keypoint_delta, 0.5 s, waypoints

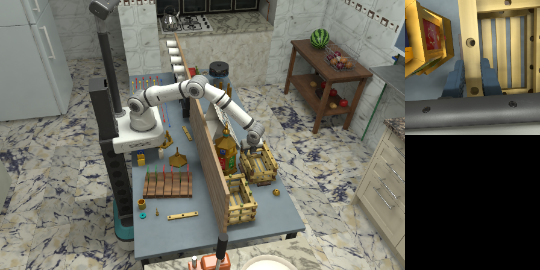R 264 1215 1305, -6 95 31, 98 0 19, 21. Base. Camera 1369, 0 64 77, 100 0 0

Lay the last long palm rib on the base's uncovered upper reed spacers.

R500505500509500502490500498 B500500500
